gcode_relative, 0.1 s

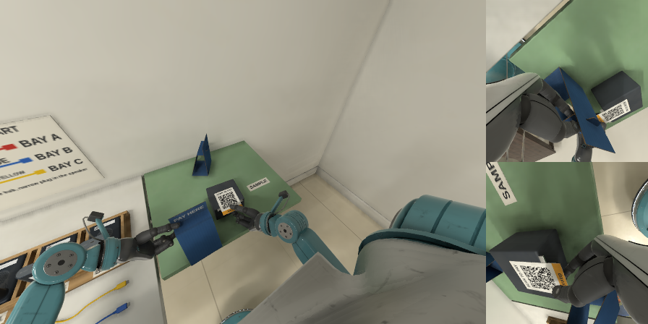R 406 -183 75, 88 47 0, 0 0 -100, 7, tips 16 31 124, 15 63 125, 7 44 74. L 410 2 132, 1 -100 0, 12 0 99, 2, tips 16 -34 125, 16 -58 125, 6 -44 64. Base. Camera 130 -45 593, 62 -40 -68, -54 -84 0

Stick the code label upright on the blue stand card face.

T1 G91 G1 X0.0 Y0.0 Z0.0 A0.0 B0.0 C0.0 S1.9
T1 M100 (thumb) -0.5 1.1 0.0
T1 M100 (index) 0.0 -1.9 0.0
T2 G91 G1 X-0.1 Y0.7 Z-0.1 A0.0 B0.0 C0.0 S11.5
T2 M100 (middle) 0.0 -0.1 1.4
